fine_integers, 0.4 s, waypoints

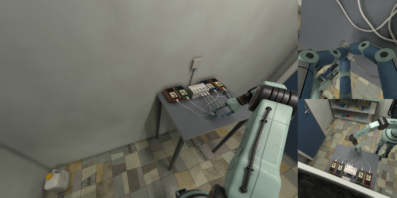R 384 -421 78, 25 57 -78, -27 -73 -63, 8, tips 0 -8 142, 14 3 146, -13 3 145. Base. Camera 50 184 713, 68 -23 -70, -32 -95 0
38363,-42128,7850,-24336,4544,-1933,792,0,-811,14249,1372,347,14570,-1333,269,14505,0,0,0

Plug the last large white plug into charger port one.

43738,-41578,7160,-21499,10287,-4888,0,0,-801,14246,238,147,14059,-233,120,14069,2,-12,0
